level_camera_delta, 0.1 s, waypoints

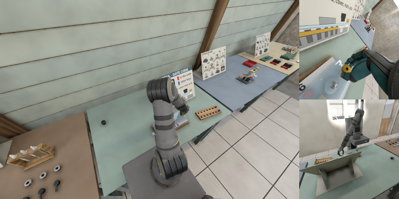R 263 685 481, -3 100 -2, 82 4 57, 21, tips 13 21 104, 20 54 105, 5 54 105. Base. Camera 763, 0 74 68, 100 0 0

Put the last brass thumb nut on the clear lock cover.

R499499500498624497485t501514496i499492498m500495498 B501500500
